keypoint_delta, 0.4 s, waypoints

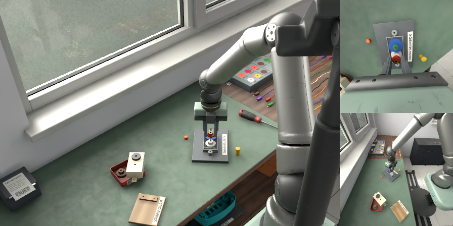R 93 949 1097, 0 100 0, 99 0 -11, 25. Base. Camera 1026, -3 61 79, 100 6 0

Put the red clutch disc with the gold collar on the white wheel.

R500511499505499500494499501
